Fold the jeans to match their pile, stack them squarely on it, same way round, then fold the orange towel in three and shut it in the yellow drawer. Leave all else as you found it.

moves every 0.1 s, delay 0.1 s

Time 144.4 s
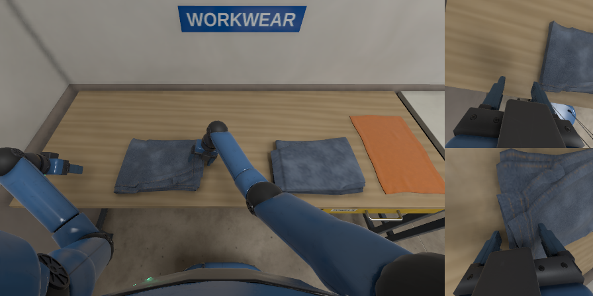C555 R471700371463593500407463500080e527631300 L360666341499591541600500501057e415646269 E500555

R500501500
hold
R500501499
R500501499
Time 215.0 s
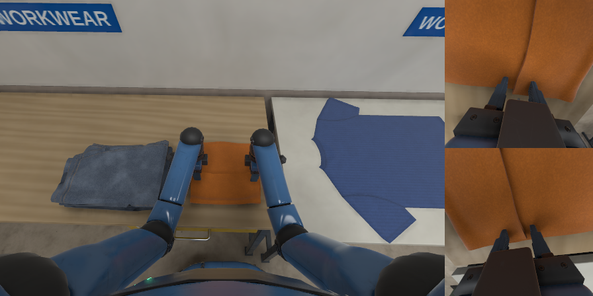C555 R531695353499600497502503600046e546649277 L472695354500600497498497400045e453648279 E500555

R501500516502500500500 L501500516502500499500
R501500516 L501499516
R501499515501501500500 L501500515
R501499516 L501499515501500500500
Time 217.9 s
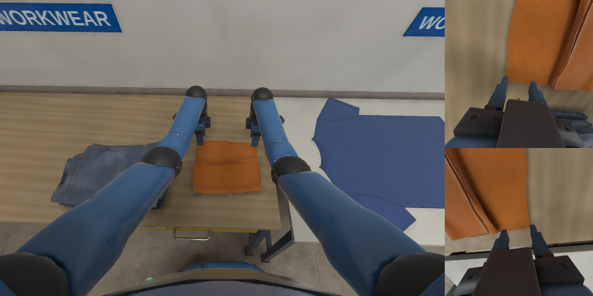C555 R533684388499600491502509600046e544622314 L474684390500600491498491400045e459616317 E500555

L500499499
hold
hold
hold
R499499501 L501500502
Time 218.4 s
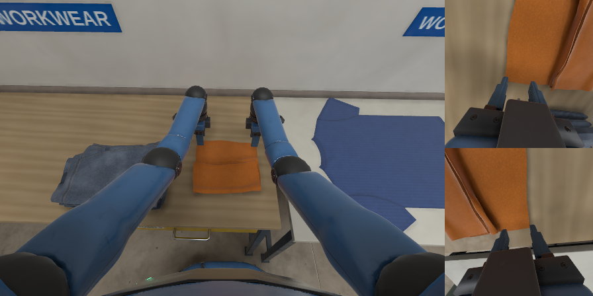C555 R533684389499600491502509600046e544622314 L474684390500600491498491400045e459617317 E500555

R499499502 L502500505
R498499503 L502499506
R499500503500499499500 L502499506
L501499504
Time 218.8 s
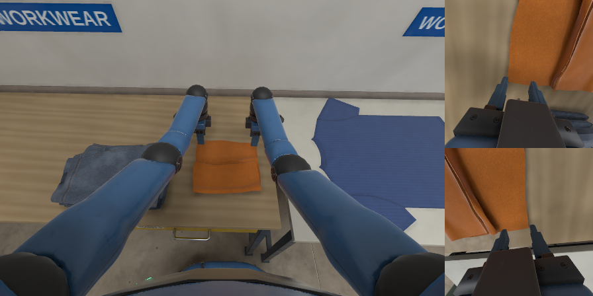C555 R533684389499600491502509600046e543621315 L475684392500600491498491400045e459613319 E500555

R499499500500500500500
hold
R500499500
hold
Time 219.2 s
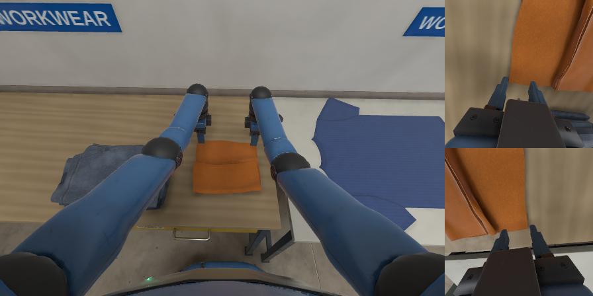C555 R532684390500600491502509600046e543620316 L475684393500600491498491400045e460611321 E500555

hold
R500505500e500505500 L500505500e500508498
R500513499e500513500 L500513499e500517498
R500520499e500519500 L500520499e500521499
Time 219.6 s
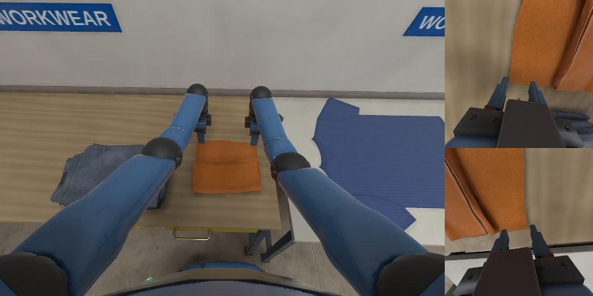C555 R532684390500600491502509600046e543621316 L475684393500600491498491400045e460612321 E500555

R500520500e500520500 L500521501e500521500
R500516500e500518500 L500517501e500519500
R500509500e500510500 L500508500e500512499
hold
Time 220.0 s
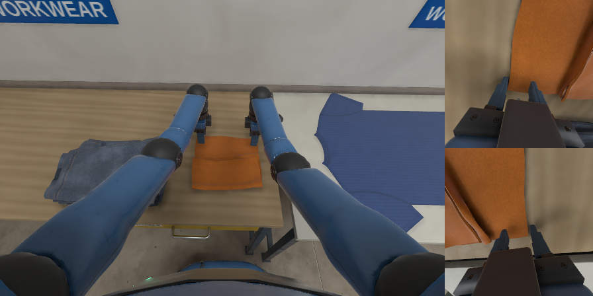C555 R532684390500600491502509600046e543620316 L475684392500600491498491400045e460611320 E500555

R500499499
hold
hold
hold
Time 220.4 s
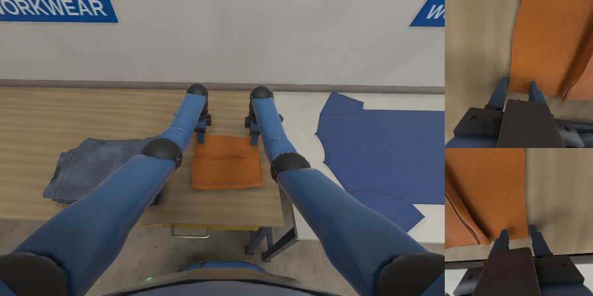C555 R532684390500600491502509600046e543620316 L475684393500600491498491400045e460611321 E500555

R500501500 L500501500
R500502500 L500501500
R500502500 L500502500
R500502499 L500502499
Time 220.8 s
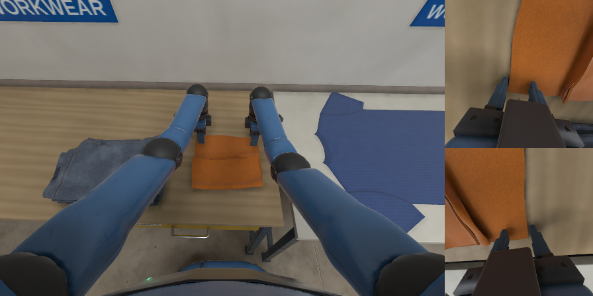C555 R532685390500600491502509600046e543620316 L475685393500600491498491400045e460610321 E500555

L500502499
R500501500 L500502500
R500501500 L500502500
R500502499
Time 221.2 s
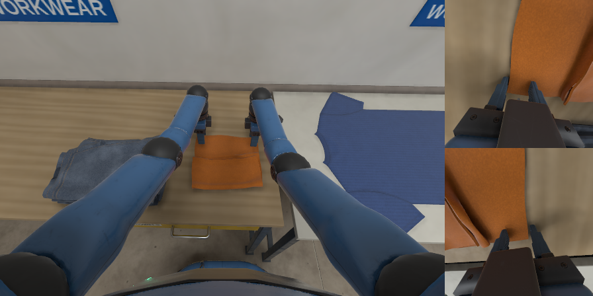C555 R532685390500600491502509600046e543620316 L475686392500600491498491400045e460610321 E500555

R500502499 L500501499
R500501500 L500502499
R500501500
L500501500
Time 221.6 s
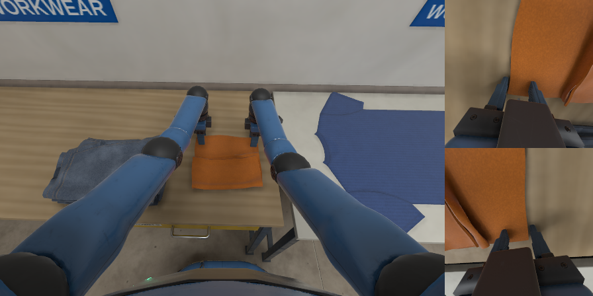C555 R532686390500600491502509600046e543620316 L475686392500600491498491400045e460610321 E500555

R500502500
L500503500
hold
hold
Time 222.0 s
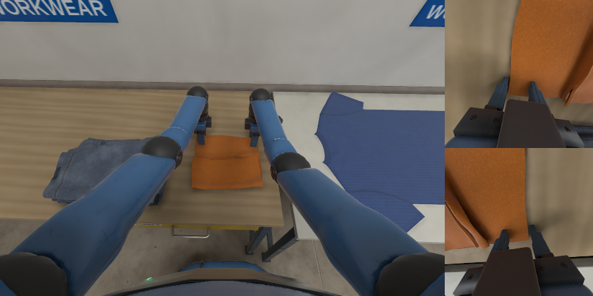C555 R532686390500600492502508600046e543620316 L475686393500600491498491400045e460610322 E500555

R500503500 L500504500
hold
hold
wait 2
R500503499499500500496 L500504499500500500496
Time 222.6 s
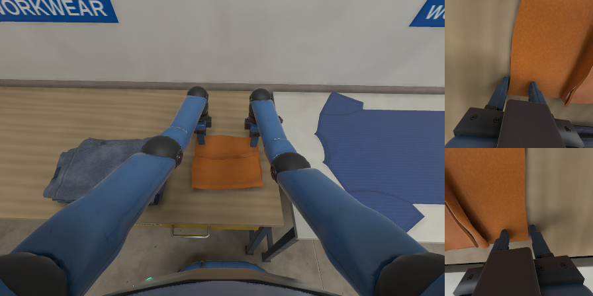C555 R532686390500600492502508600046e543620317 L475686393500600492498492400045e460610322 E500555

R500503498 L500503498
R500503497 L500503497
R500503496 L500503496
R500502495 L500503495
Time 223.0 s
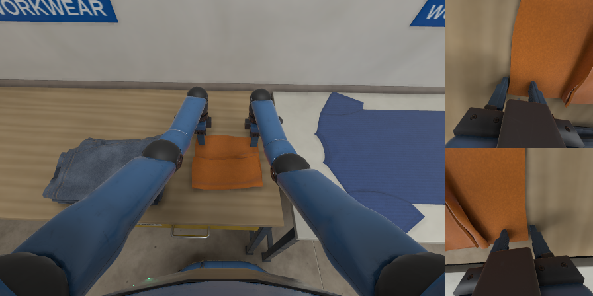C555 R532686390500600492502508600043e543621315 L475686392500600492498492400042e460613319 E500555

R500502495499500500496 L500503495499500500496
hold
R500502498499500500496 L500503497499500500496
L500503498
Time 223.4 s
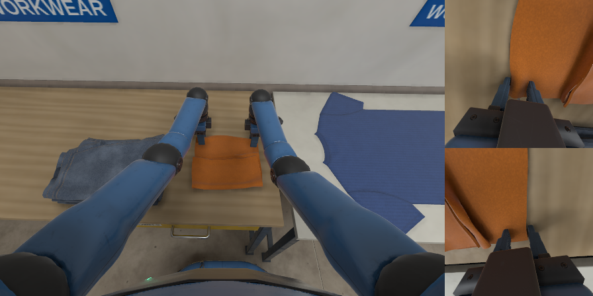C555 R532686389500600492502508600035e543622315 L475687391500600492498492400034e459614319 E500555

R500502499499500500496 L500503499499500500497
hold
hold
R500502499500500500496 L500503499500500500496
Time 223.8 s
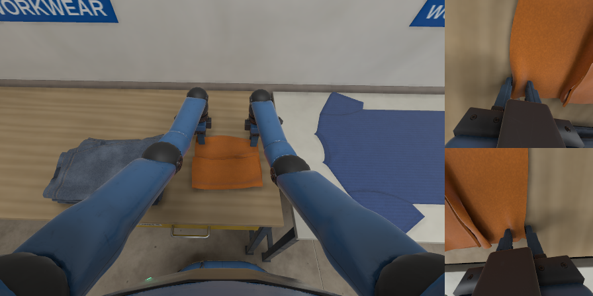C555 R532686389500600491502509600031e543621315 L475687391500600492498492400031e460613320 E500555

R500502498 L500503497
R500503497500500500496 L500503497500500500496
R500503497 L500503496
R500503497500500500496 L500503496500500500496
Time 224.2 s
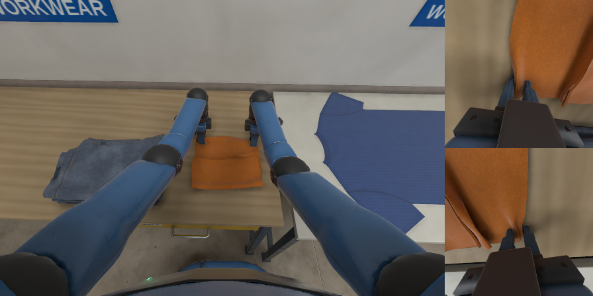C555 R532686388500600491502509600023e543623314 L475687391500600492498492400023e459616318 E500555

hold
R500503499500500500497 L500504499499500500497
hold
hold
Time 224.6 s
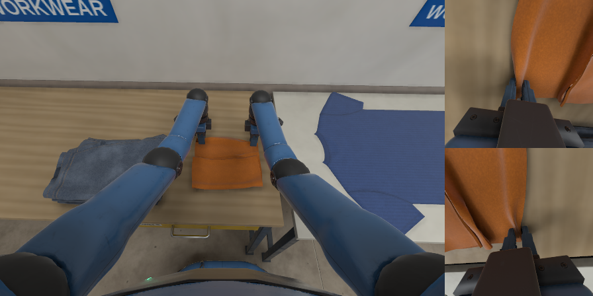C555 R532686387500600492502508600016e543623314 L475687390500600491498491400016e459616318 E500555

R500503499499500500496 L499503500500500500496
L499504499
R500503498500500500497 L500504498500500500497
R500503497 L500504497
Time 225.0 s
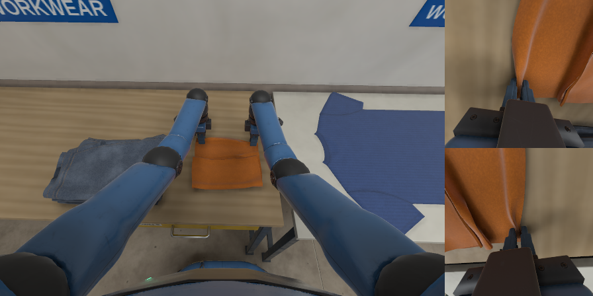C555 R532686387500600491502509600011e543624313 L475686390500600491498491400011e459617317 E500555

R500503496500500500497 L499504497500500500497
L499504497
R500503498499500500497 L500504498500500500497
hold
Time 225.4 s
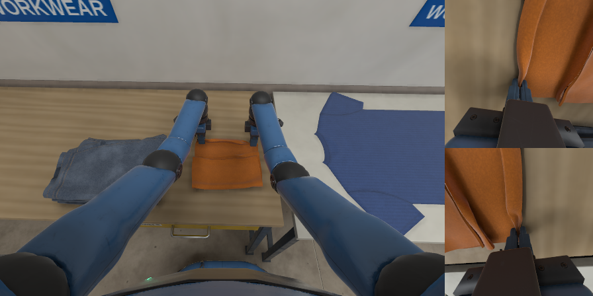C555 R532686386500600492502508600007e543625312 L475686389500600492498492400006e459618316 E500555

R501503500
hold
R500502500
L499504499500500500506
hold
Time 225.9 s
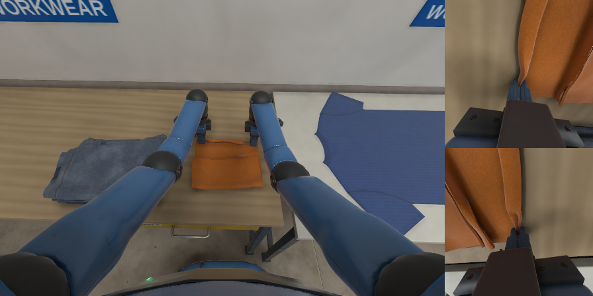C555 R532686386500600491502509600006e543625312 L475686389500600492498492400005e459618316 E500555

hold
hold
hold
hold
R501500501502500500500 L500501500501500501500
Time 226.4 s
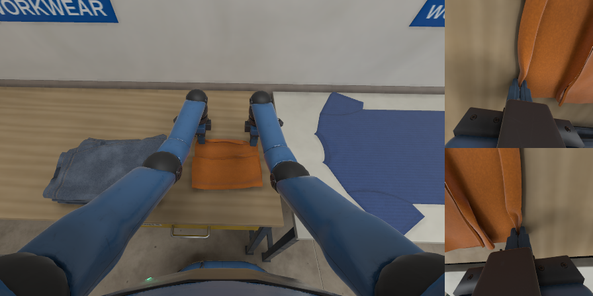C555 R532686386500600491502509600006e543625312 L475686389500600492498492400005e459619316 E500555

R501497503504500500500 L500498502503500501500
R501494506507500500500 L500494505505500500500
R501492508508500500500 L500491507507500500500
R501492509508500500500 L500491508508500500500
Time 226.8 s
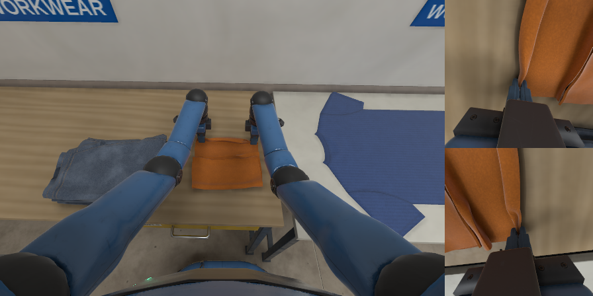C555 R533684387500600499502501600006e543627309 L475684390500600498498498400005e459621313 E500555

R501492510508500500500 L500492509508500500500
R501493512508500500500 L500493510508500500500
R500494514508500500500 L500495511508500500500
R501496514507500500500 L501496513507500500500
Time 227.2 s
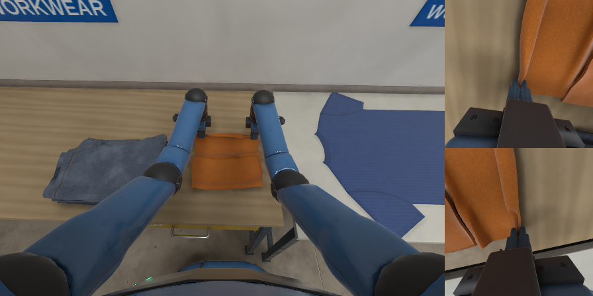C555 R533681392500599510502490599006e544629308 L475681394500600510498510400005e458625311 E500555

R501496515507500500506 L501496513507500500500
R501497513506500500500 L501497511506500500500
R500498510505500499500 L501499508505500500500
R500499505 L500499505
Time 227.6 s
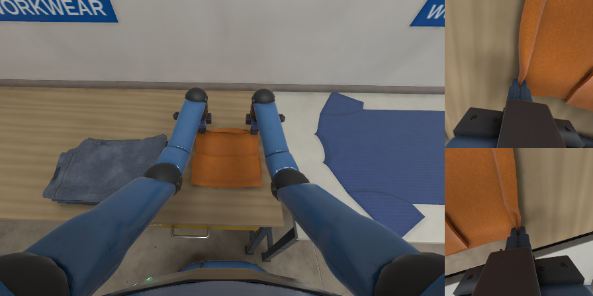C555 R533680399500598520502480598006e544629308 L475680400500598519498519402005e459625310 E500555

hold
hold
hold
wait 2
R500495499502500500500 L500495498502500500500
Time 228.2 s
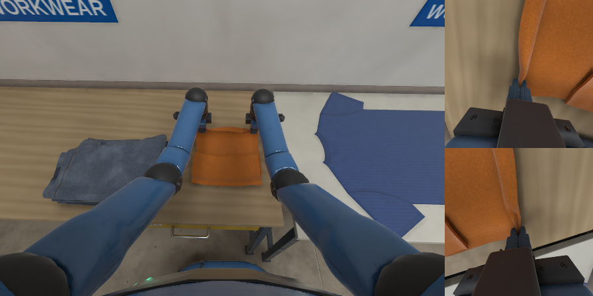C555 R533680399501598521502479598006e544629308 L475680400500598520498520402005e459625310 E500555

R500490497503500500500 L500490497503500499500
R500485494504500500500 L499485494505500499500
R499482492506500500500 L499481493506500500500
R499482490506500500500 L499482490506500500500
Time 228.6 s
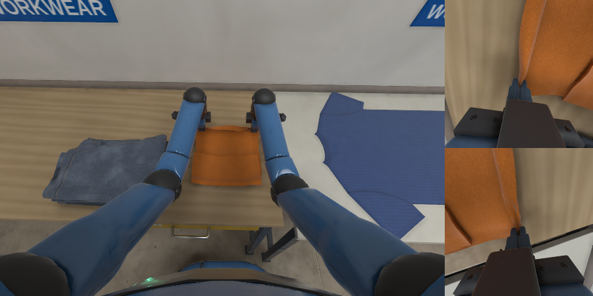C555 R533675397500597526502474597006e544631305 L475675398501597526498526403005e458628307 E500555

R500485489506500500500 L499485489507500500500
R500487487506500500500 L499487487507500500500
R500489485506500500500 L499488485506500500500
R499489483507500500500 L499489482506500500500
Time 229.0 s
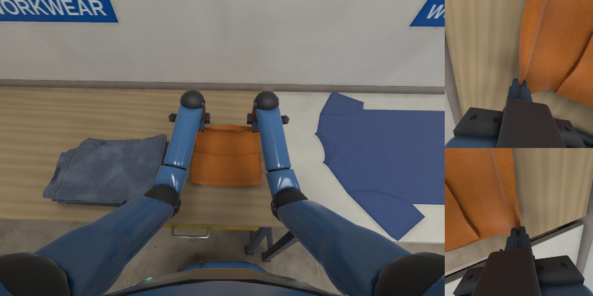C555 R533668392500594535502465594006e544637298 L475668393501594535498535406005e457635299 E500555

R499490481507500500500 L499490481507500500500
R499492480506500499500 L500492480507500500500
R500494480506500499500 L500494480506500499500
R500497481507500500500 L499497481506500500500
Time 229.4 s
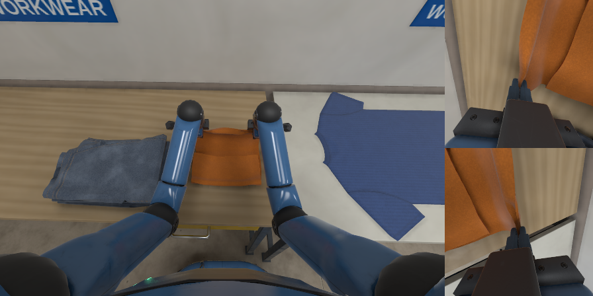C555 R532664384501590544502456590006e545644288 L474664385501590544498544410005e456642289 E500555

R499500481507500500500 L499500481507500500500
R499501481507500500500 L499502481508500500500
R499502481507500500500 L499502481507500500500
R500503481507500500500 L500503481507500500500
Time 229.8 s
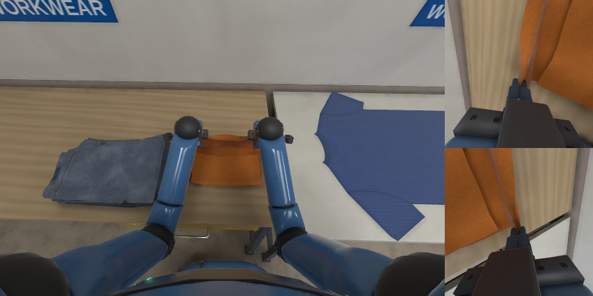C555 R532664375501585553502447585006e546649275 L474664376501584554498554416005e454648277 E500555

R500504480507500500500 L499504481507499500500
R499505481507500500500 L499505481507500500500
R499505481508500499500 L499505481507500500500
R499506482507500499500 L499506481507500500500
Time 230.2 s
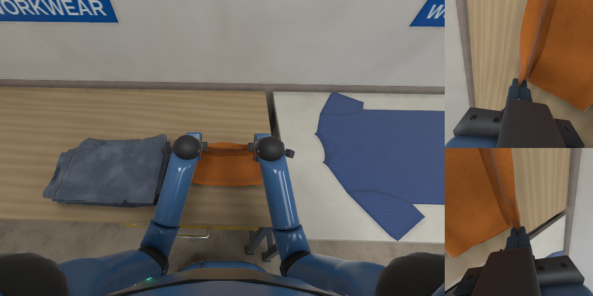C555 R532666367501578562502438578006e548653262 L474666368501578562498562422005e451652264 E500555

R499507482506500500500 L500507482506500500500
R500507483505500500500 L500508483505500499500
R500509483505500500500 L499509483505500499500
R499510483505500500500 L499510483506500500500
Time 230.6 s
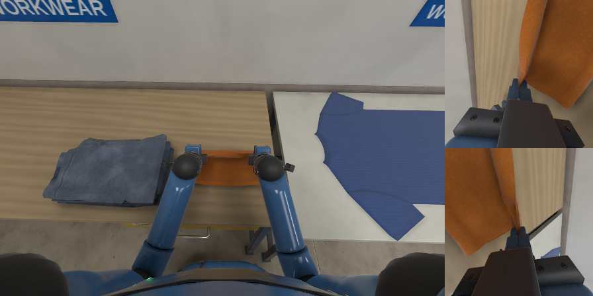C555 R532669359501573569501431573006e551655248 L474669360502573569499569427005e447655251 E500555

R499511483505500500500 L499510483506500500500
R500511483506500500500 L499512483505500500500
R500512484506500500500 L500512484505500500500
R499511487504500500500 L500510488504500500500
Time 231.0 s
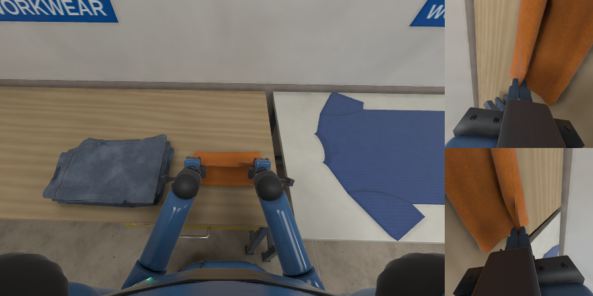C555 R532674352501567574502426567006e555654236 L473674353502567574499574433005e442655239 E500555

R500508491502500500500 L499507492503500500500
R500504496 L500504496
R500501499501500500500 L500502498
R500500500
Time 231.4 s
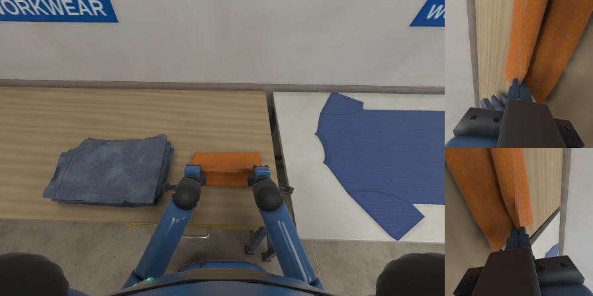C555 R531677349501564577502423564006e558653230 L473677350502564577499577436005e439654233 E500555

hold
R500499500500500500532 L500499500500500500532
R500499498 L500498499
R500498495 L500497496
R500496491499500500500 L500495492
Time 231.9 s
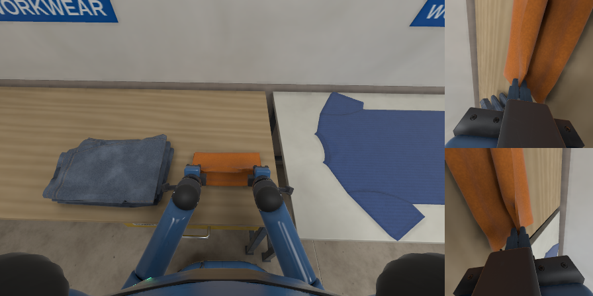C555 R531677348501564577502423564006e558653229 L473677349502564576499576436005e439654233 E500555

R500494489498500500500 L499494490499500500500
R500493490498500500500 L499494489498500500500
R500493490498500500500 L500493490497500500500
R499493491498500500500 L500493491497500500500
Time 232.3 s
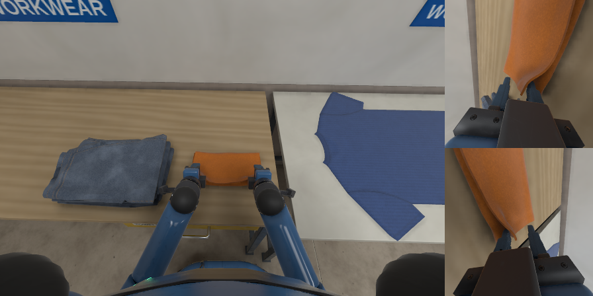C555 R531674344501566575502425566038e560653227 L473674345502566575499575434037e438654231 E500555

R499493491497500500500 L500492491497500500500
R500491492496500500500 L500491491497500500500
R500491492497500500500 L500491492497500500500
R500491492497500500500 L500491493497500500500
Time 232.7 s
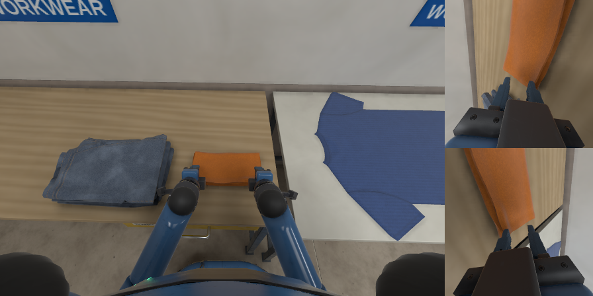C555 R531671340501569572501428569038e560653227 L473671341502569573499573431037e437654230 E500555

R500490493497500500500 L500490493497500500500
R500489494497500500500 L500490493497500501500
R500490494496500500500 L500489494497500501500
R499491495 L500491496497500500500
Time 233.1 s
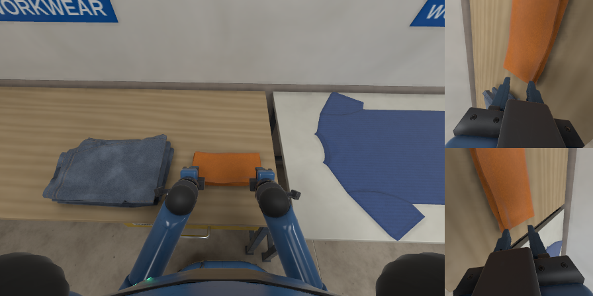C555 R531667337501572569502431572038e560653227 L473667338501572569499569428037e438654231 E500555

R500493497498500500500 L500494497
L500497498499500500500
hold
hold
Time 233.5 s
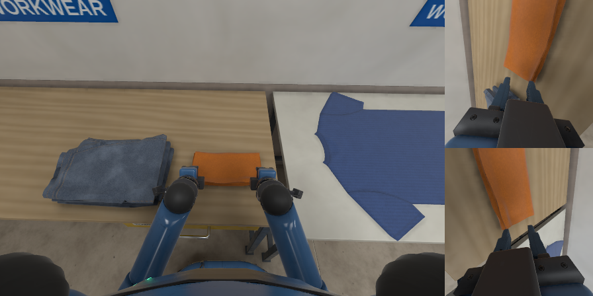C555 R531664335501574567501433574038e559653229 L473664336501574567499567426037e438654233 E500555

hold
B497501500
B487504499
R499499499 B474508498
B462512497
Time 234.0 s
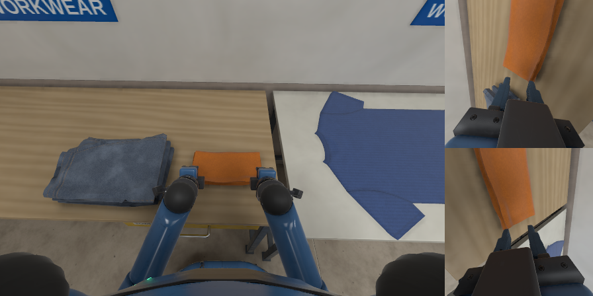C555 R531664335501575566502434575038e559653227 L473664336501574567498567426037e438654231 E500555

B452515496
B446517495
B443518495
B445517496
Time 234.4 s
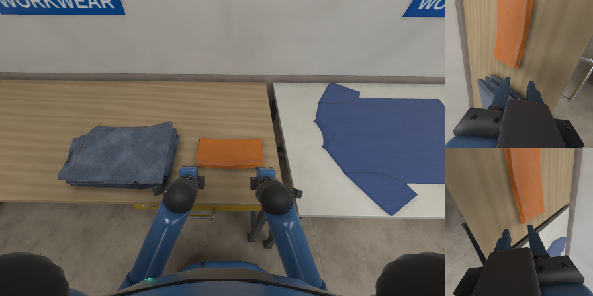C555 R531664336501574567501433574038e559653229 L473664337501574567498567426037e439654233 E500555

B450515496
B457513497
B467510497
B480506498
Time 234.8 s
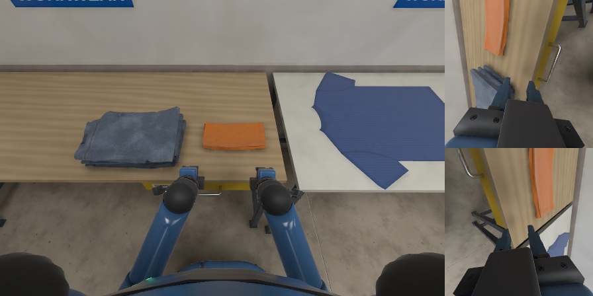C555 R531664336501574567501433574038e559653230 L473664337501574567499567426037e439654234 E500555

hold
hold
L502508503500500500496 B500500500
L503513500
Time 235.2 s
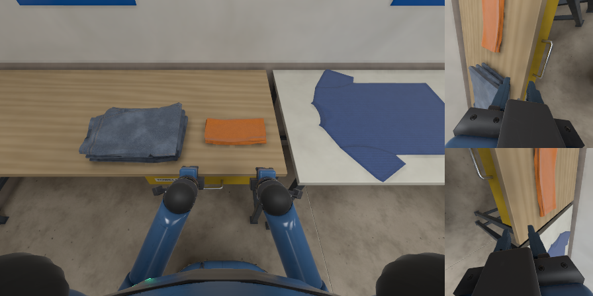C555 R531664335501574567502433574038e559653229 L473664336501574567499567426037e438654232 E500555

L503517496501499500500
L504522496501498500500
L506526499501498500500
L506527501501499500500
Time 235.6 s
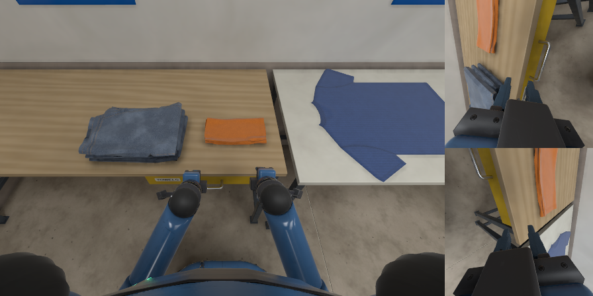C555 R531664336501574567501433574038e559653230 L475673336500573568500568427033e436653231 E500555

L506527501
L505526500501500500500
L505525499
L505526500501500500500
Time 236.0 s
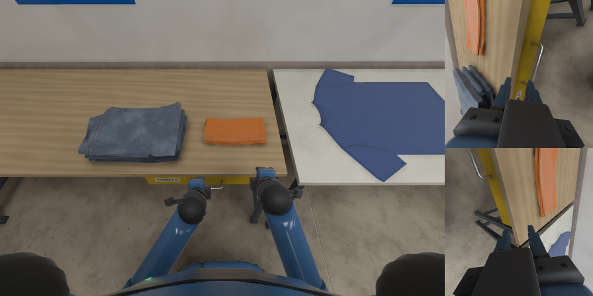C555 R531664335501574567502433574038e559653229 L477683336499572569500569428033e435653229 E500555

L506526502501500500500
L505525502501500500500
L504520502
L503514501
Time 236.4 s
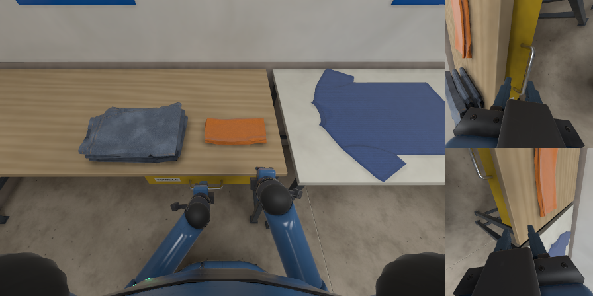C555 R531664335501574567502433574038e559653229 L479695337499571570500570429033e435653230 E500555

L502507500
hold
hold
L500503502
